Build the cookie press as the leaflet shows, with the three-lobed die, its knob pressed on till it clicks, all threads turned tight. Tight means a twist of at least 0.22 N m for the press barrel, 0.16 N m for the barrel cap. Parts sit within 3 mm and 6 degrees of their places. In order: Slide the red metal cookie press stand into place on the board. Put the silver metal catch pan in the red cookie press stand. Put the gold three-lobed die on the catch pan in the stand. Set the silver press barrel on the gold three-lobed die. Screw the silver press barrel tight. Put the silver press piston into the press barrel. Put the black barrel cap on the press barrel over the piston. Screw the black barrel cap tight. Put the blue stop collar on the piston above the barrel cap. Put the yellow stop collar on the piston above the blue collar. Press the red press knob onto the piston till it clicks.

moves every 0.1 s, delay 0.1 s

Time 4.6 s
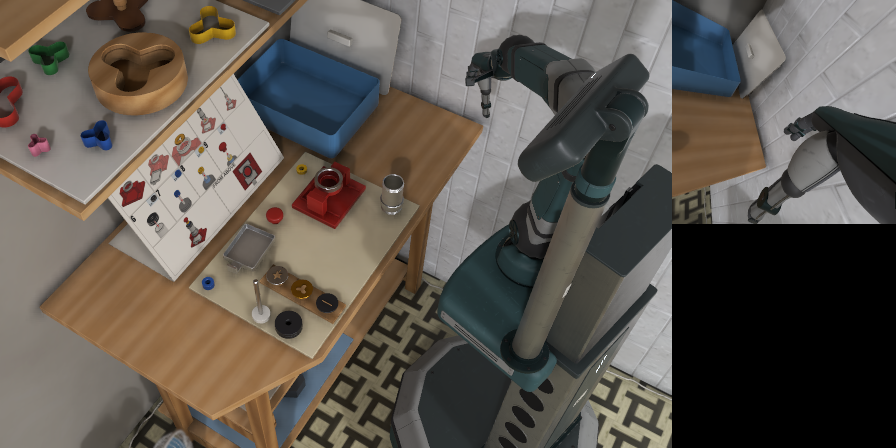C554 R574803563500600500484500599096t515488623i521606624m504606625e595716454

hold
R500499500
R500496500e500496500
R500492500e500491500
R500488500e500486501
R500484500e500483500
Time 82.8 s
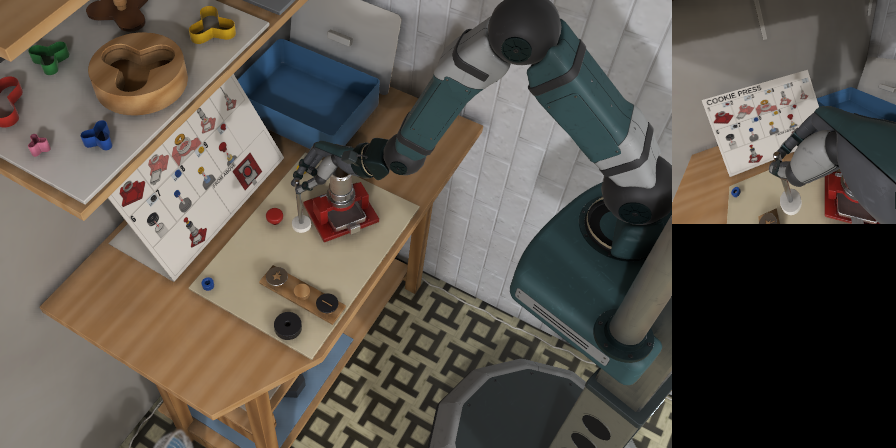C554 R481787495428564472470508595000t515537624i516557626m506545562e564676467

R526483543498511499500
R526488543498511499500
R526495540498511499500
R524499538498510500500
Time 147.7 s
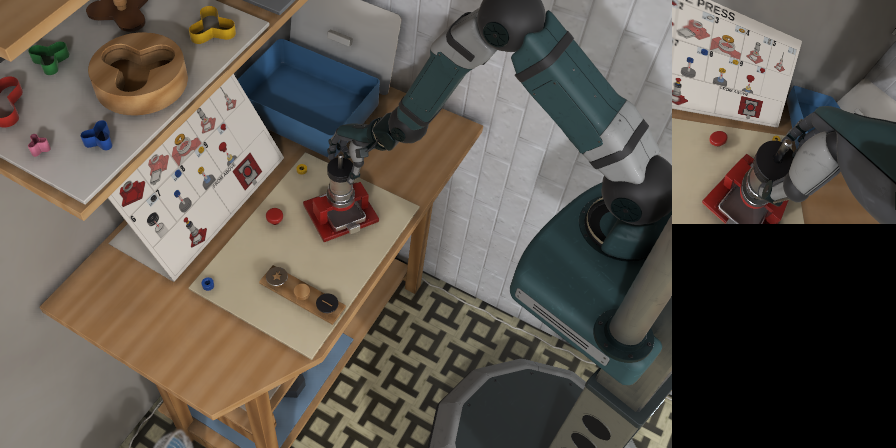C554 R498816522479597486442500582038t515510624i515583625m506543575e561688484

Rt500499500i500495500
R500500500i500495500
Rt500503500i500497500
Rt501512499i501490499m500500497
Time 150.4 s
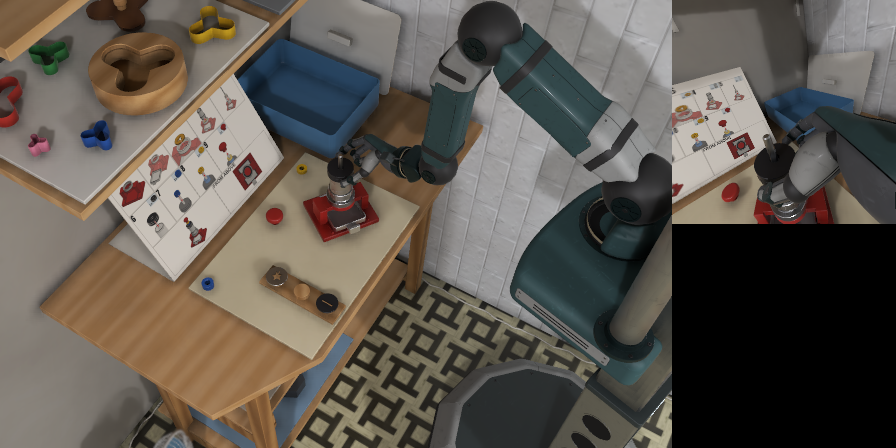C554 R499817522421560492489500599043t515507624i515586626m506543570e556700490

hold
hold
R498498501503494487500t500503500i500498500
R496497502505487474500t500509500i500492500m500500498
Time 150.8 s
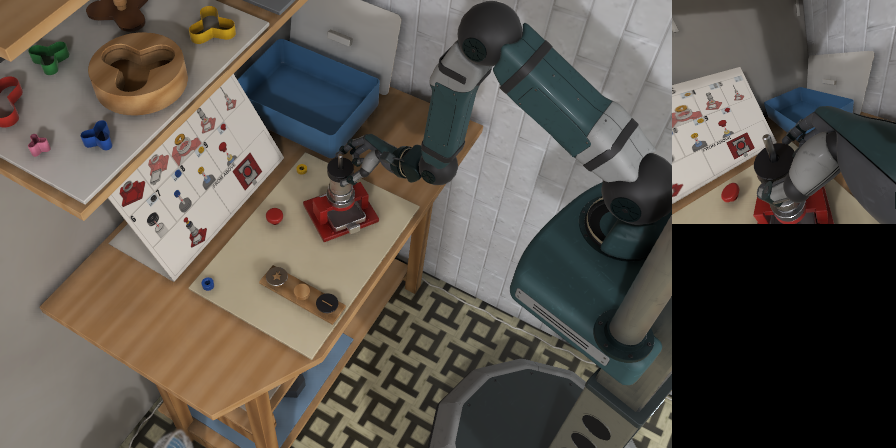C554 R498817522426566490486499599042t515508624i515586626m506543574e557698489

R495496501508480468500t500503500i500498500m500501500
R495496500511474467500t500499500i500502500m500500501
R495496501512472471500t499498500
R496497500511475478500t499499500i500496500m500500501
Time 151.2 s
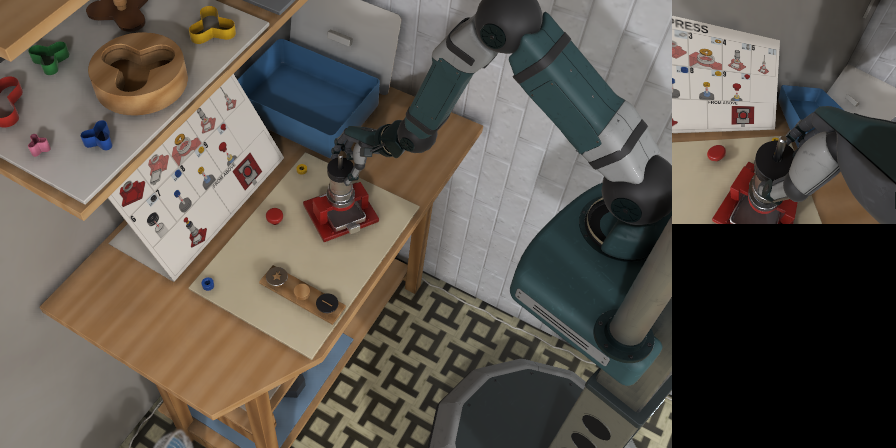C554 R498816522468594484452499588040t515509624i515585626m506543574e561689485

R497498499506485488500i500496500
R499499499502495496500i500496500
R500500500i500495500
hold
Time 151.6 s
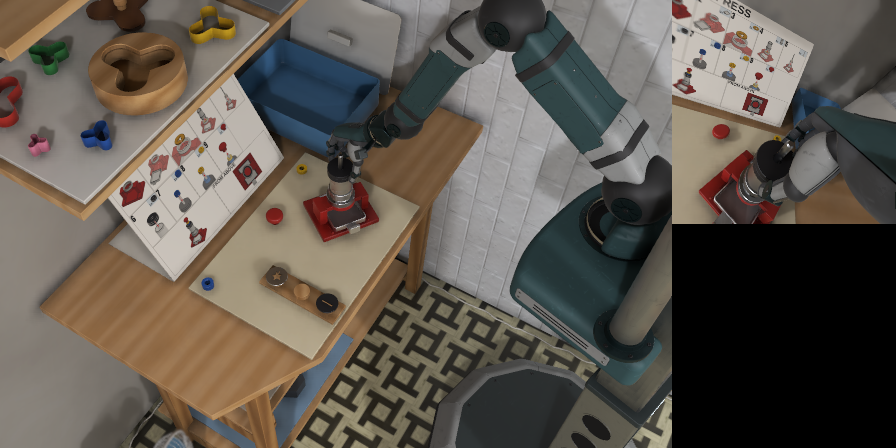C554 R498816522481597486441500580038t515508624i515579626m506544574e561688484

Ri500495500
Rt500504500i500497499
Rt501511500i501490499m500500497
Rt501519498i501482496
Rt501522497i502478495m500500497
R500500500499501501500m500500497
R502500500496508505500t502523497i503476495m500500497
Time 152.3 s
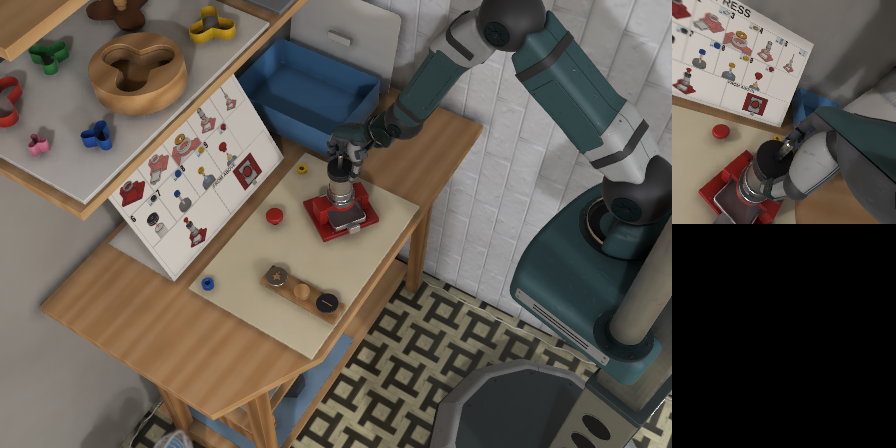C554 R498816522480597486441500581033t514512624i515577625m506544571e561688484

R503501501493515511500t502523496m500500497
R504502501492520517500m500500497
R505502500491522521500
R506503500491521524500t507522497m500500497
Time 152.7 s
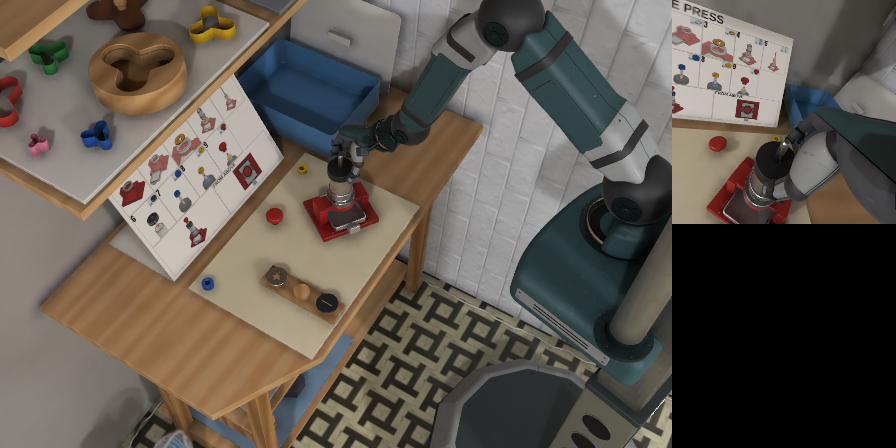C554 R498816522459590483461499592033t511513624i516577626m506544567e560690485

R506504501493519526500
R505504501495516525500t509521497m500500497
R505504501496512523500
R504502501498507514500
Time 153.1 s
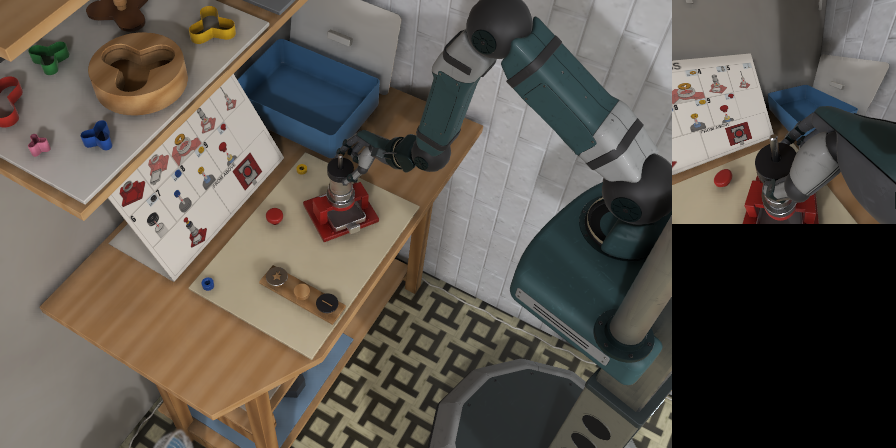C554 R498816521427567489485500599033t511513624i516578626m506544564e556699489

Rt509521497m500501499
hold
R502500503
R500500499500500500500
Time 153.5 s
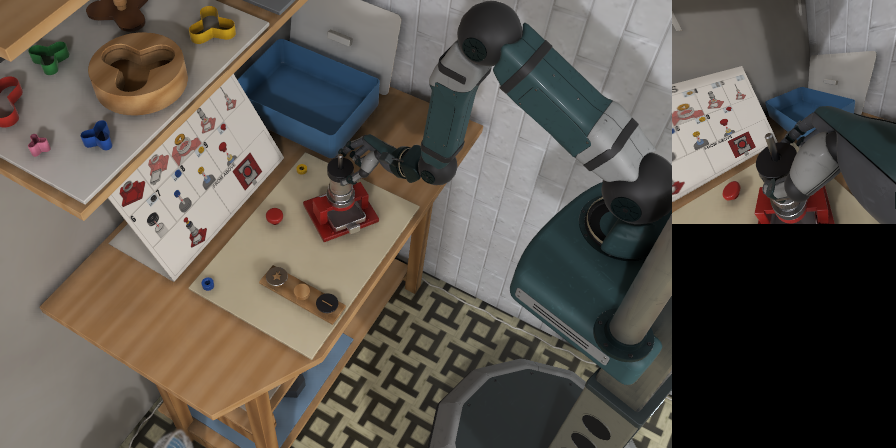C554 R498817521421561491488500599033t511514624i516579626m506545563e555700489

hold
R501500501t510519498i501474494
hold
Rt509515499i501477496
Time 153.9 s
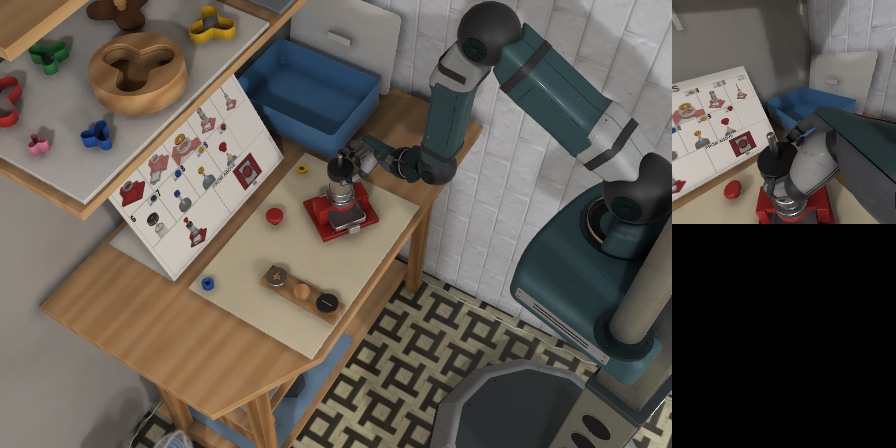C554 R498817520421561491488500599032t512515624i515580626m506545563e555700489

Rt504506499i501490499
Rt500499500i501500500
Rt500497500i501502500
Rt499495500i500504500
Rt501493500i500504500m500499504
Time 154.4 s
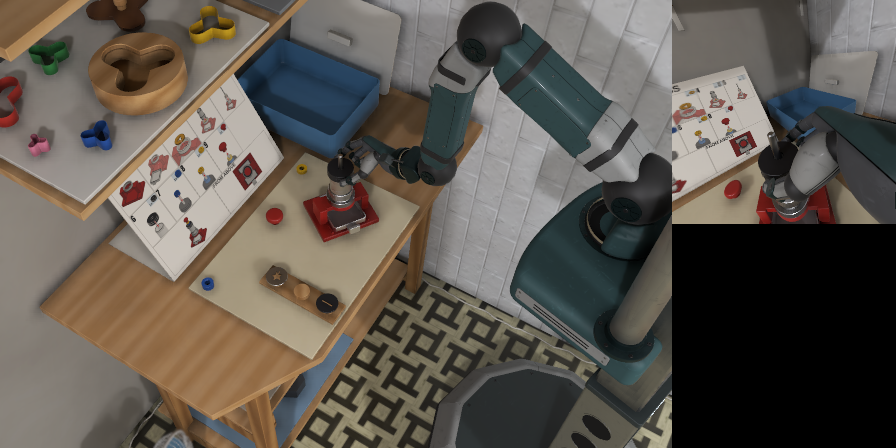C554 R498817520421561491488500599037t512513624i516584626m506545563e555700489

Rt502495501i499504500m500498507
Rt503497501i499501500m500498508
Ri499499500m500500506
Rm500501504
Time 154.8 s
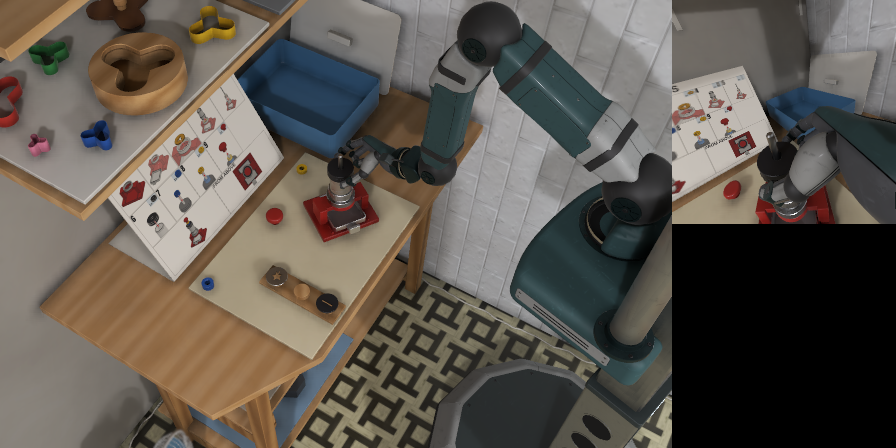C554 R498817521421561491488500599042t514508625i515587626m506542570e555700489

Rm500501503
hold
hold
R510487503500502501500m500500501
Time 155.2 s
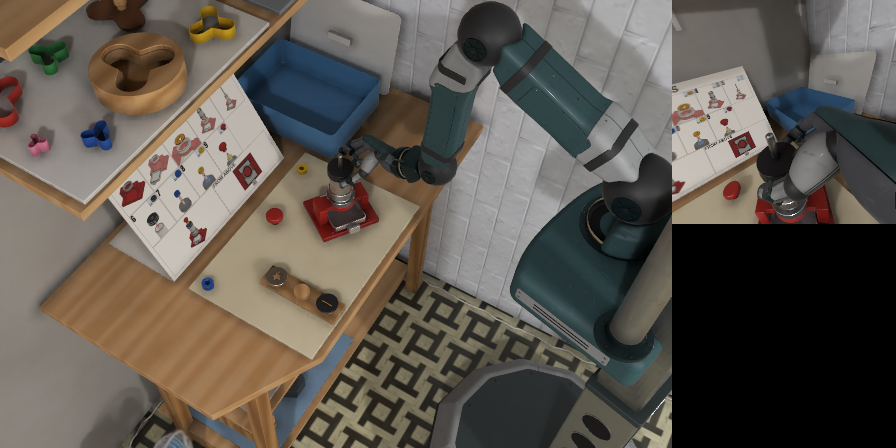C554 R499816521421561491489500599042t515508625i515586626m506543574e555700489

R517474504500503501500t500504500i500496500m500500501
R502466499500500500500t500510500i500490500
R479463495500496499500i500490500
R462465492500494499500t500499500i500500499
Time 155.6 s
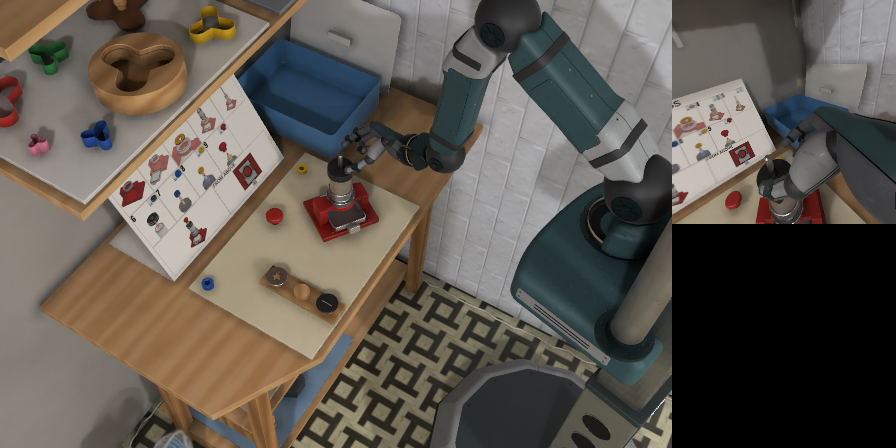C554 R498803521421561491488500599031t515515625i515578626m506543574e561688485

R455469490500493499500t501505499i501494499m500500499
R452475487500492499500t500502500i500497500m500501500
R450483484500492500500m499500500
R452500479500492500500t500502500i500497500m500500501
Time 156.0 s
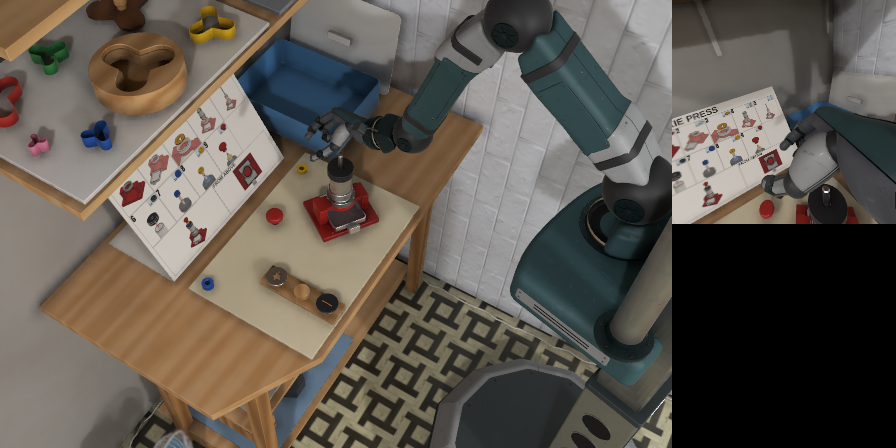C554 R478792515423562482477500597027t515517625i515574626m506544574e560684477

R456518476500492499500t501512498i501488498m500500498
R463531475500493499500t500504499i500496499m501500500
R470538474500493500500t500499500i500503500
R473542474500494500500t499495501m500500501
